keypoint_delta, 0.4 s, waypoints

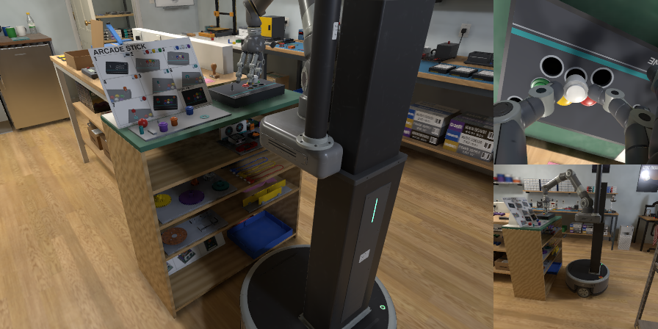R 30 358 1478, 0 100 0, -50 0 -87, 28, tips 0 -27 175, 30 95 176, 0 25 178, -30 95 177. Base. Camera 1335, -1 49 87, 100 2 0

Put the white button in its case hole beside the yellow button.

R500501499493501489508501515t500509498i500501500m500487496r500500500 B500500500
